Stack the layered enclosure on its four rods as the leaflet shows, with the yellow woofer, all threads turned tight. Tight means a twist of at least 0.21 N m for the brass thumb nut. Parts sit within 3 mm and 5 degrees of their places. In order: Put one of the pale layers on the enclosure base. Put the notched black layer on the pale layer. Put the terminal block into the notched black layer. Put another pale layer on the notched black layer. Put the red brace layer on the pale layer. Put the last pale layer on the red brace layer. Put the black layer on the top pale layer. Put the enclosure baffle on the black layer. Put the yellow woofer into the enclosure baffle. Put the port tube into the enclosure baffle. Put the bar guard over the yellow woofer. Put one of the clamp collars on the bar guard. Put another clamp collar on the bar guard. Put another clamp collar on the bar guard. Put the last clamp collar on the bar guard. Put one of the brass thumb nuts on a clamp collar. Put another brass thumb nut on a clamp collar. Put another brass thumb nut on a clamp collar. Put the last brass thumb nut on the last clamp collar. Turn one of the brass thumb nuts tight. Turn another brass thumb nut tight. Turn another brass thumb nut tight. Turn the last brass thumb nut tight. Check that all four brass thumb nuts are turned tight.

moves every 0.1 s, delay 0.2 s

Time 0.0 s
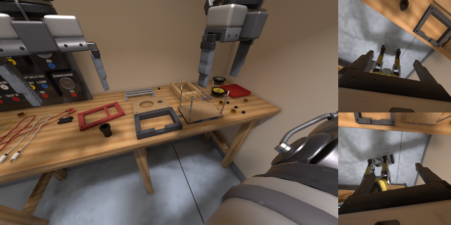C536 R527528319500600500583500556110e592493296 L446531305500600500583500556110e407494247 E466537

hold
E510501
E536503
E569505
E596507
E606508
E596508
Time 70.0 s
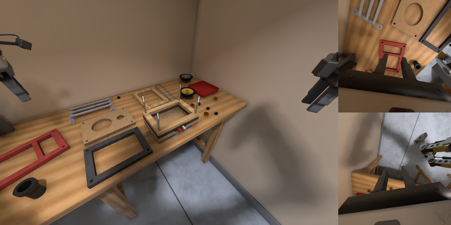C539 R599552317500600500453500412037e622519253 L377552331500600500576500435036e374519262 E500540

B458500511
B451499512
R500500499 B453499511
B464500509
B480500506
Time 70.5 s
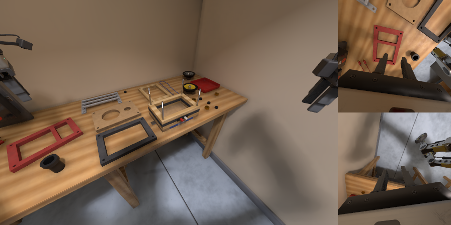C539 R599552317500600500453500412037e622519253 L377553331500600500576500435036e374519262 E500540

hold
hold
hold
hold
hold
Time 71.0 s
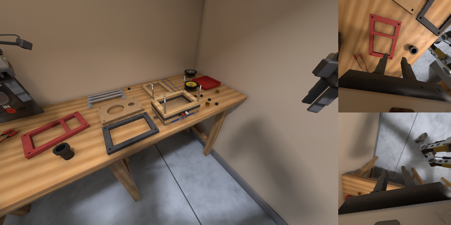C539 R599552317500600500453500412037e622519252 L377553331500600500576500435036e374519261 E500540

hold
hold
L500508499
L500518499
L499533499
L499546498
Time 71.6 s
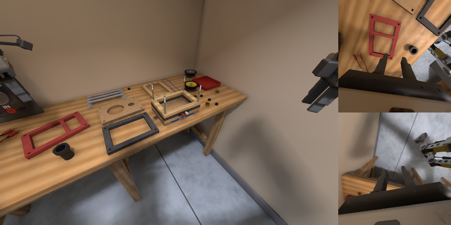C539 R599552317500600500453500412037e622519252 L377555330500600500576500435036e373521261 E500540

L499553498
L499553498
L499547498
L499539499
L499527499e500502500
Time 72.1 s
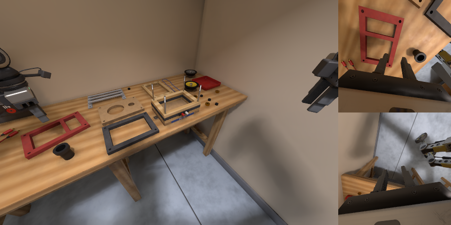C539 R599552317500600500453500412037e622519252 L377581329500600500576500435036e371529258 E500540

L500515500
L501505501
hold
hold
L500504500
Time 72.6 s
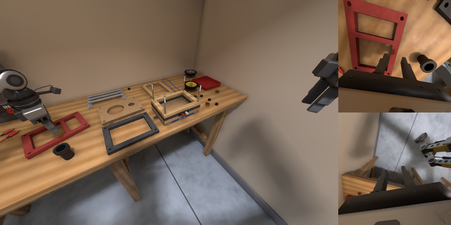C539 R599552317500600500453500412037e622519252 L376591329500600500576500435036e371530258 E500540

L500510500
L501517501
L501522501
L500523501
L500522500
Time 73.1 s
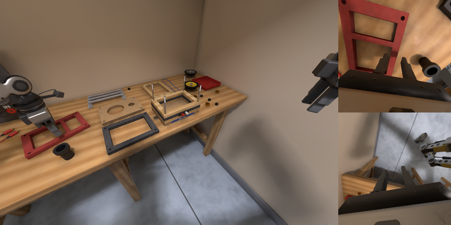C539 R599552317500600500453500412037e622519252 L377598330500600500576500435036e371531259 E500540

L500517500
L500511500
L500505500
hold
hold
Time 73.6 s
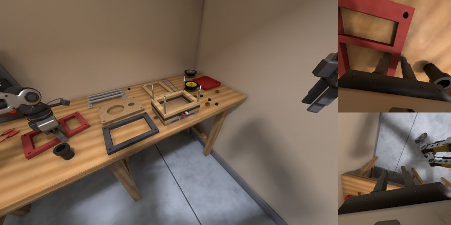C539 R599552317500600500453500412037e622519252 L377606330500600500576500435036e371533260 E500540

L500500500500500500463
hold
hold
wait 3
L503492500
L508484499
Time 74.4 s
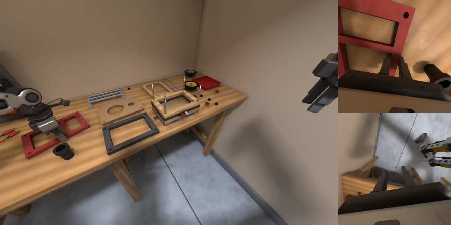C539 R599552317500600500453500412037e622519252 L377606330500600500576500435021e371533260 E500540

L518472497
L530463495
L543460493
L551463491e502488503
L555465490500500500500e504488508
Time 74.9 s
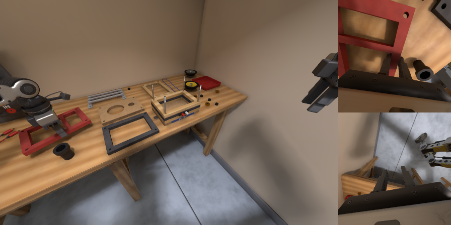C539 R599552317500600500453500412037e622519252 L387593328500600500576500436021e371530258 E500540

L557465489e507488514
L557466489e510485518
L557465490e513481521
L558465490
L558465489
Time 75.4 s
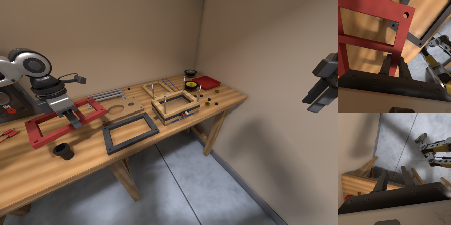C539 R599552317500600500453500412037e622519252 L417574322500600500577500436021e375522266 E500540

L557466489
L557466490e529474527
L555466490500499500500e532472525
L551468491e533474522
L538477493e526481515
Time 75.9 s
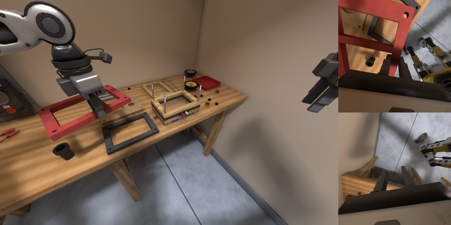C539 R599552317500600500453500412037e622518252 L448555316500600500577500436021e389509280 E500540

L524486496e517488508
L511493498
hold
hold
hold
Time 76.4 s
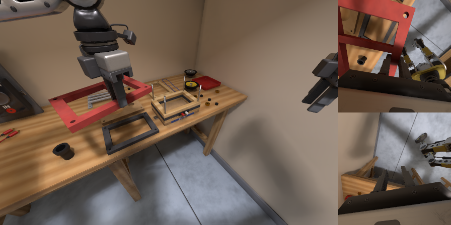C539 R599552317500600500453500412037e622519252 L463546314500600500577500436021e398503285 E500540

hold
B501500499
B508500493
B521500483
B536499471
R501502502 B548498461
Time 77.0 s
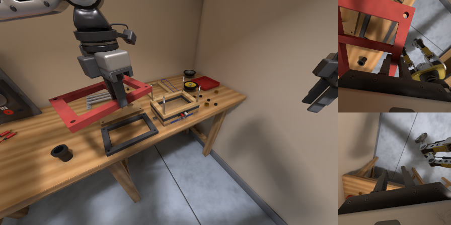C539 R599551317500600500453500412037e622519253 L463546314500600500577500436021e398503286 E500540

L502500502 B555498454
B558498451
B557497452
B552497457
B543498464
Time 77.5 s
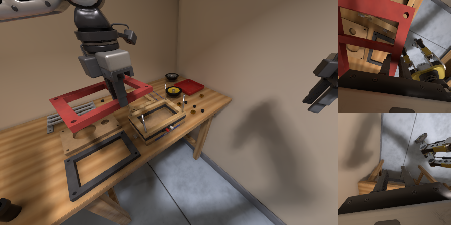C539 R599552317500600500453500412037e622519252 L463546314500600500577500436021e398503285 E500540

B531499474
B516500486
R499499499 L498498498 B504500492
B498500485
R500499499 B498500475
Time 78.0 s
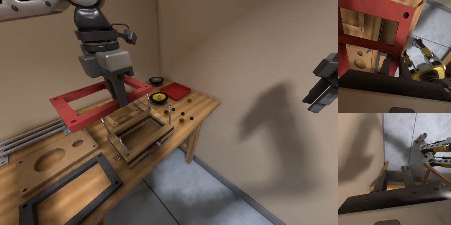C539 R599552317500600500453500412037e622519252 L463546314500600499577500436021e398503285 E500540

R502500500 L502500500 B500500474
L501500501 B501500486
R499500500
hold
hold
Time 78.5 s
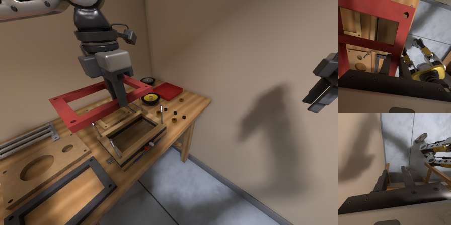C539 R599552317500600500453500412037e622519252 L463546314500600500577500436021e398503285 E500540

hold
L500501500
L500504500
L500510500
L501514501
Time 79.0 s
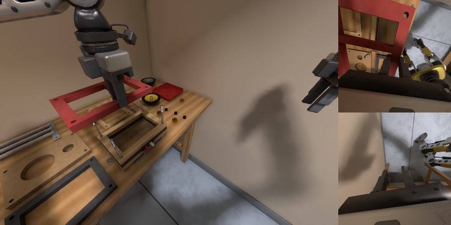C539 R599552317500600500453500412037e622519252 L463547314500600500577500436021e398504285 E500540

L500513501
L500509500
L500505500
L500503500
hold
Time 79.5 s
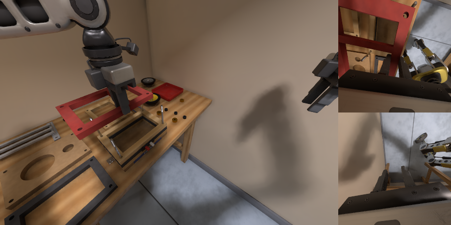C539 R599552317500600500453500412037e622519252 L463553314500600500577500436021e397506286 E500540

hold
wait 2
L504502501
L509505503
L517510507
L522514509
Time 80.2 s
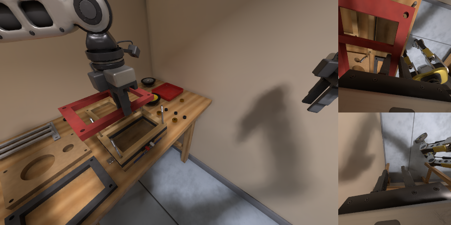C539 R599552317500600500453500412037e622519252 L465555315500600500577500436021e399507287 E500540

L520516508
L515514506
L508512503
L503510501e502501502
L500508500
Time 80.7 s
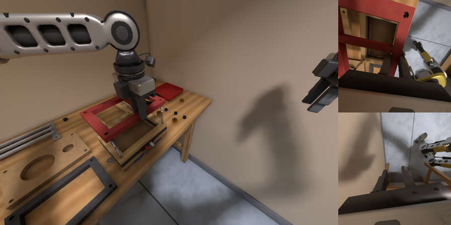C539 R599552317500600500453500412037e622519252 L474563318500600500577500436021e406509293 E500540

L500505500
L500503500
hold
hold
hold
